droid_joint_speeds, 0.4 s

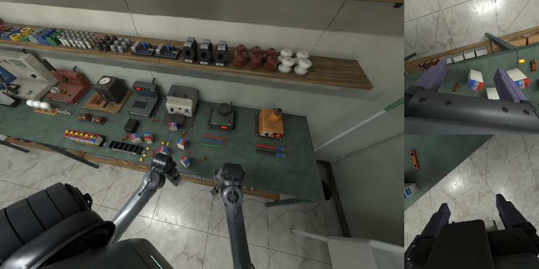R joints 11 -5 -42 97 12 -108 31, 391 31 1132, 0 0 -100, 0 -100 0, 94. L joints -29 0 4 127 14 -99 -18, 263 292 1089, 0 0 -100, 0 100 0, 94. Torso joints 742. Base. Camera 213 41 1859, 40 31 -86, 60 -80 0

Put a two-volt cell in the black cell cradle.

[0.00, 0.00, 0.00, 0.00, 0.00, 0.00, 0.00, 0.00, 0.35, -0.07, 0.32, -0.16, -0.11, -0.18, -0.87, 0.21, 0.000, 0.000, 0.000, 0.000]
